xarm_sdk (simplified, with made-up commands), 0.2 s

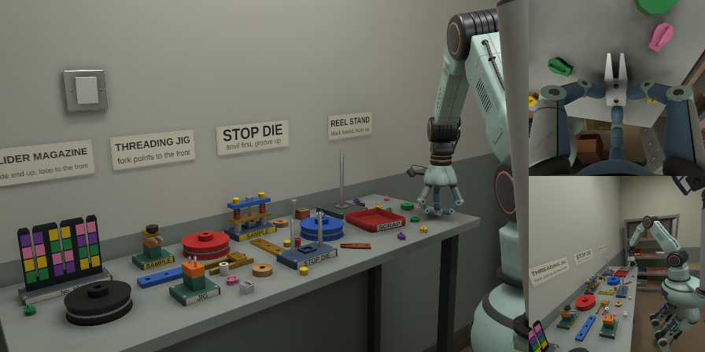R 306 -349 15, 0 1 -100, -46 -89 -1, 30, tips 0 -25 133, 20 12 132, -17 10 131. Base. Camera -243 922 414, 70 -69 -20, -71 -70 -4
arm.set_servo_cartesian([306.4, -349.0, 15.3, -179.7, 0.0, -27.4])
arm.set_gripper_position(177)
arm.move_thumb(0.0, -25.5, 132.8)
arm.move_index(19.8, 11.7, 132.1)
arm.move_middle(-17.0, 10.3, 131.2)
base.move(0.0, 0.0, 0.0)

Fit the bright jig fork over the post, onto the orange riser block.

arm.set_servo_cartesian([306.4, -349.0, 16.3, -179.6, 0.0, -27.4])
arm.set_gripper_position(82)
arm.move_thumb(0.0, -19.5, 129.8)
arm.move_index(11.9, 4.7, 126.2)
arm.move_middle(-12.7, 8.3, 128.5)
base.move(0.0, 0.1, 0.0)
